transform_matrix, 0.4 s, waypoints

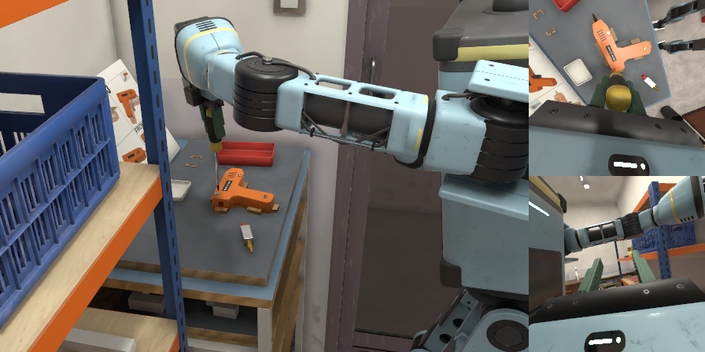R 259 10 1134, 6 87 48, 100 -9 3, 52. L 568 61 1081, -8 -12 -99, -90 44 2, 29. Base. Camera 16 989 1571, 37 -79 -49, -91 -42 0
right matrix: -0.070 0.996 0.063 0.259 -0.480 -0.089 0.873 0.010 0.875 0.031 0.484 1.134; gripper: 0.052
left matrix: -0.428 -0.900 -0.082 0.568 -0.892 0.435 -0.121 0.061 0.144 0.022 -0.989 1.081; gripper: 0.029
base: 0.000 0.000 0.000

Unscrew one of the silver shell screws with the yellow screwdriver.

left matrix: -0.929 -0.338 -0.152 0.567 -0.338 0.941 -0.027 0.063 0.152 0.027 -0.988 1.080; gripper: 0.000
